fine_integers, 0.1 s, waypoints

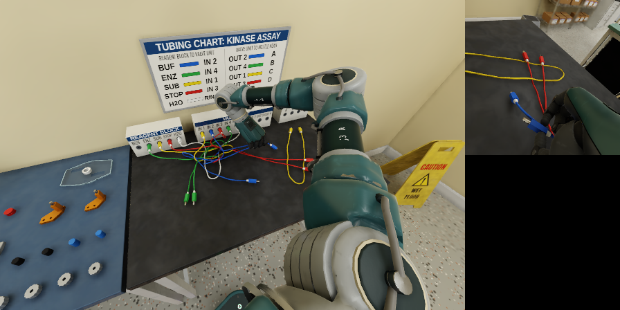R 449 -465 53, 10 -23 -97, -99 -12 -7, 3, tips 18 33 106, 19 59 108, 6 43 71, -10 40 63, -22 39 57. Base. Head -41 46. Camera 115 -57 527, 53 -45 -72, -65 -76 0
44895,-46540,5289,22476,-20080,3455,279,1821,3315,10637,1870,5854,10799,645,4335,7083,-1001,4040,6281,-2156,3932,5685,0,0,0,-7073,8043

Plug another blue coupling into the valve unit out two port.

44117,-48501,6225,25457,-15839,4673,0,1794,3666,10418,1921,5503,10607,642,4332,7130,-1010,4052,6418,-2105,3928,5815,-9,4,-3,-7037,8033
